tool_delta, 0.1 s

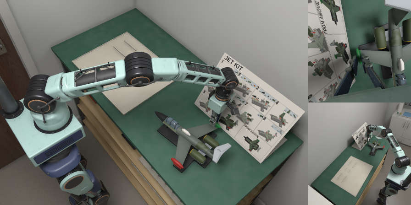R 277 1112 737, 0 100 0, -68 0 -73, 15. Base. Camera 1203, 0 80 60, 100 0 0

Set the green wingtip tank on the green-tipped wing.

R500500500500500500515
